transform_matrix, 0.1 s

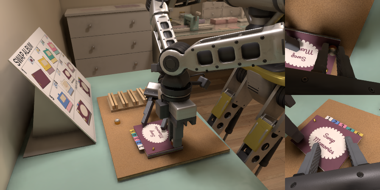R 488 165 41, 57 63 -53, 74 -67 0, 48. L 463 255 44, 0 0 -100, -2 100 0, 17. Base. Camera 651 676 404, -23 -86 -45, -96 28 -5
right matrix: 0.356 0.741 0.569 0.488 0.397 -0.671 0.626 0.165 0.846 0.004 -0.533 0.041; gripper: 0.048
left matrix: -1.000 -0.022 0.004 0.463 -0.022 1.000 0.000 0.255 -0.004 0.000 -1.000 0.044; gripper: 0.017
base: 0.000 0.000 0.000

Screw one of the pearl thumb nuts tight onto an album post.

right matrix: 0.374 0.743 0.556 0.486 0.415 -0.670 0.616 0.164 0.830 0.001 -0.558 0.029
left matrix: -0.889 0.457 0.000 0.464 0.457 0.889 -0.001 0.256 0.000 -0.001 -1.000 0.042; gripper: 0.000
